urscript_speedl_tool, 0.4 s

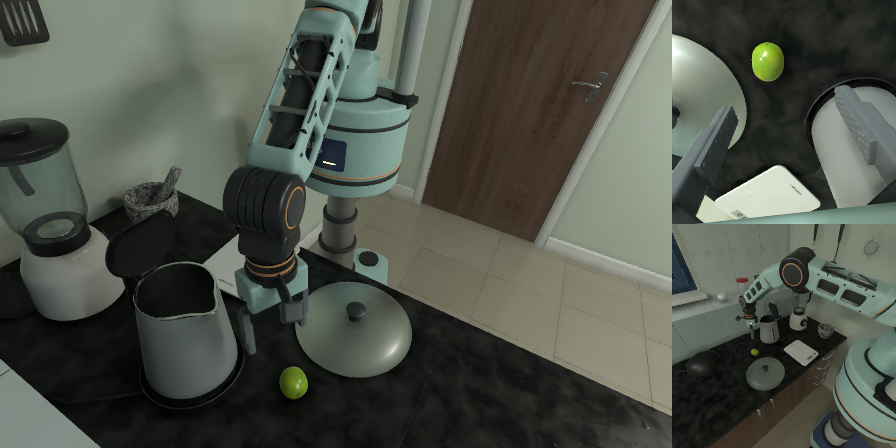R -50 485 367, 5 100 -4, -80 2 -60, 77. Camera 662, 5 60 80, 100 -8 0

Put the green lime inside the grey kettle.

speedl(in_tool([0.022, -0.047, 0.156, -0.02, -0.11, 0.16]), a=5)
rq_move(9)
